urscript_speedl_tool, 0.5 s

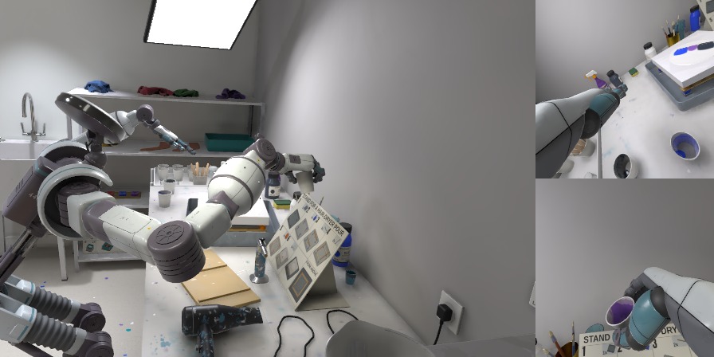R 164 396 1441, 28 69 66, 95 -31 -9, 53, tips 21 20 153, 30 94 155, 6 92 155. L -477 529 2126, 1 100 0, -97 1 -26, 35, tips 73 -128 92, 38 -177 119, 6 -190 126. Base. Camera 1560, 2 27 96, 100 -8 0

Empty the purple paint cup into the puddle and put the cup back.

speedl(in_tool([-0.158, 0.155, -0.081, -0.04, 0.20, 0.24]), a=5) # right
rq_move(173) # right
set_thumb([0.003, -0.001, 0.000]) # right
set_index([0.000, 0.000, 0.000]) # right
set_middle([0.000, 0.000, 0.000]) # right
speedl(in_tool([0.000, 0.000, 0.000, 0.00, 0.00, 0.00]), a=5) # left
rq_move(179) # left
set_thumb([0.000, 0.000, 0.000]) # left
set_index([0.000, 0.000, 0.000]) # left
set_middle([0.000, 0.000, 0.000]) # left
set_base([0.000, 0.000, 0.000])
